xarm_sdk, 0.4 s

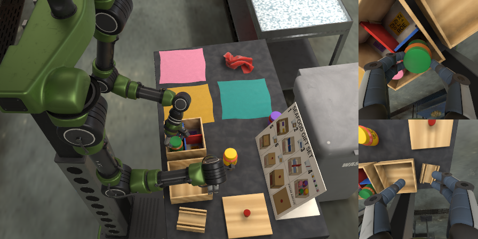R 422 -132 245, 0 0 -100, 16 -99 0, 54, tips 0 -36 145, 12 35 147, -12 35 146. L 250 127 120, 0 0 -100, -59 -81 0, 46, tips 0 30 145, 12 -33 146, -12 -32 146. Base. Camera 429 -766 1566, -9 57 -81, 100 7 -7
right.set_servo_cartesian([422.0, -132.4, 245.0, -179.8, -0.1, 9.2])
right.set_gripper_position(365)
right.move_thumb(0.0, -36.0, 145.0)
right.move_index(11.5, 35.4, 146.5)
right.move_middle(-11.5, 35.0, 146.4)
left.set_servo_cartesian([250.3, 127.0, 120.1, 180.0, 0.2, -36.2])
left.set_gripper_position(309)
left.move_thumb(0.0, 30.4, 144.6)
left.move_index(11.5, -32.8, 146.4)
left.move_middle(-11.5, -32.0, 146.4)
base.move(0.0, 0.0, 0.0)

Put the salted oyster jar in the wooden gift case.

right.set_servo_cartesian([421.9, -132.5, 245.0, -179.8, -0.1, 9.2])
right.move_index(11.5, 35.8, 146.5)
right.move_middle(-11.5, 35.3, 146.5)
left.set_servo_cartesian([251.5, 126.8, 90.4, 180.1, -0.4, -35.8])
left.set_gripper_position(210)
left.move_thumb(0.0, 3.4, 135.6)
left.move_index(11.5, -8.1, 139.4)
left.move_middle(-11.5, -8.3, 140.3)
base.move(0.0, 0.3, 0.0)
